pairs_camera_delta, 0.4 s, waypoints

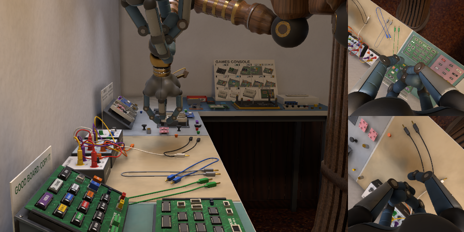R -38 11 1441, 1 86 52, -5 52 -85, 0, tips 0 20 150, 20 0 179, 0 -24 107, -20 0 179. L -11 -130 800, 21 86 47, 97 -12 -22, 0, tips 0 -20 151, 20 0 179, 0 24 108, -20 0 179. Base. Camera 383, 0 -98 -18

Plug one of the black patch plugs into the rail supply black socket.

R: position x=+63 y=+18 z=+62 rotation rx=+13.1 ry=+4.9 rz=-0.8 thumb thumb_x=+0 thumb_y=+6 thumb_z=-9 index index_x=+0 index_y=+0 index_z=+0 middle middle_x=+0 middle_y=-2 middle_z=+6 ring ring_x=+0 ring_y=+0 ring_z=+0 | L: thumb thumb_x=+0 thumb_y=-7 thumb_z=-9 index index_x=+1 index_y=+0 index_z=+0 middle middle_x=+0 middle_y=+2 middle_z=+5 ring ring_x=+0 ring_y=+0 ring_z=-1
